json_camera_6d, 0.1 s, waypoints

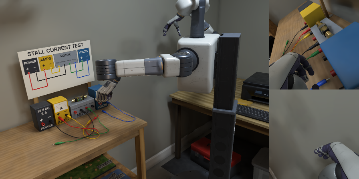R 275 -406 1735, 6 93 35, -90 -10 43, 96, tips 15 -12 123, 21 106 124, 4 106 125, -13 107 122, -28 104 102. L -179 79 1405, -2 91 42, 75 -27 60, 11, tips 17 -29 106, 18 -66 108, 7 -44 73, -10 -40 63, -21 -39 58. Base. Camera 614, -6 -94 -35
{"right": {"position": [0.275, -0.406, 1.735], "rotation": [-0.438, 0.339, -0.833, -0.897, -0.105, 0.429], "gripper": 0.096, "thumb": [0.015, -0.012, 0.123], "index": [0.021, 0.106, 0.124], "middle": [0.004, 0.106, 0.125], "ring": [-0.013, 0.107, 0.122], "little": [-0.028, 0.104, 0.102]}, "left": {"position": [-0.179, 0.079, 1.405], "rotation": [-0.658, -0.326, 0.679, 0.753, -0.266, 0.602], "gripper": 0.011, "thumb": [0.017, -0.029, 0.106], "index": [0.018, -0.066, 0.108], "middle": [0.007, -0.044, 0.073], "ring": [-0.010, -0.040, 0.063], "little": [-0.021, -0.039, 0.058]}, "base": [0.000, 0.000, 0.000]}

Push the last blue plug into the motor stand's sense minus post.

{"right": {"position": [0.274, -0.406, 1.736], "rotation": [-0.439, 0.338, -0.833, -0.897, -0.104, 0.430], "gripper": 0.096, "thumb": [0.015, -0.012, 0.123], "index": [0.021, 0.106, 0.124], "middle": [0.004, 0.106, 0.125], "ring": [-0.013, 0.107, 0.122], "little": [-0.028, 0.104, 0.102]}, "left": {"position": [-0.187, 0.111, 1.406], "rotation": [-0.547, -0.356, 0.757, 0.837, -0.237, 0.493], "gripper": 0.011, "thumb": [0.017, -0.028, 0.107], "index": [0.018, -0.066, 0.108], "middle": [0.007, -0.044, 0.074], "ring": [-0.010, -0.040, 0.065], "little": [-0.021, -0.039, 0.059]}, "base": [0.000, 0.000, 0.000]}
